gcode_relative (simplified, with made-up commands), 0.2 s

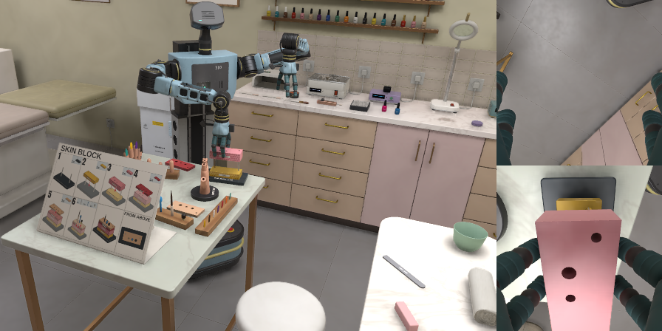R 508 -134 125, 0 0 -100, -75 67 1, 50, tips 19 -33 131, 19 33 131, -19 33 131, -19 -33 131. L 424 237 329, 0 0 -100, -97 26 0, 112, tips 19 66 131, 19 -66 131, -19 -66 131, -19 66 131. Base. Camera 1982 -887 809, -78 47 -41, 50 87 4

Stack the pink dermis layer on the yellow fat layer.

T1 G91 G1 X0.4 Y-0.4 Z-4.0 A0.1 B-0.1 C-0.3 S34.9
